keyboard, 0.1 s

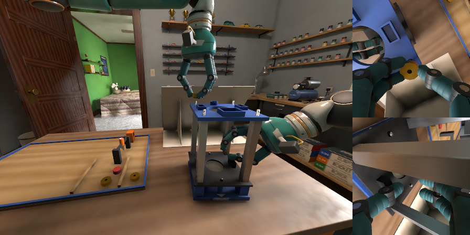R 152 190 293, -75 59 30, -55 -81 22, 21, tips 0 -20 145, 12 19 146, -12 19 146. L 56 31 344, 0 100 0, -87 0 50, 14, tips 0 16 144, 12 -15 146, -12 -15 146. Base. Head 19 17. Camera 287, 0 30 96, 100 0 0

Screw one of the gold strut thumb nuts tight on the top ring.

R> z6 L> f3 x14
